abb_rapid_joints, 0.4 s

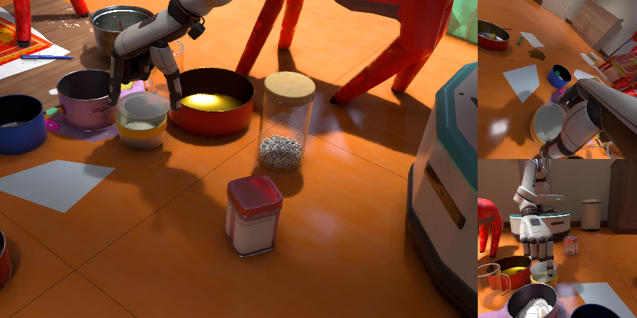R joints 34 84 46 -130 -23 125, 768 -394 105, 0 1 -100, 98 -20 0, 75, tips 21 1 178, 21 130 181, 9 64 91, -14 60 81, -30 58 74. Torso joints 18. Camera 735 583 713, -14 -78 -61, -99 13 7
MoveAbsJ [34.2,84.2,46.4,-130.3,-23.3,125.4], vmax, fine, tool0;
g_MoveTo 75.0;
Set_thumb [20.7,0.5,177.7];
Set_index [21.4,130.2,181.0];
Set_middle [9.1,63.5,91.3];
Set_ring [-14.2,59.8,81.4];
Set_little [-30.5,58.3,74.1];
Set_torso [17.7];

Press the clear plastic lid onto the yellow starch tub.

MoveAbsJ [34.4,84.7,45.3,-131.6,-23.2,126.7], vmax, fine, tool0;
g_MoveTo 72.3;
Set_thumb [20.5,2.7,178.1];
Set_index [21.7,134.5,179.7];
Set_middle [9.1,63.5,91.2];
Set_ring [-14.7,59.6,81.8];
Set_little [-29.8,58.1,74.5];
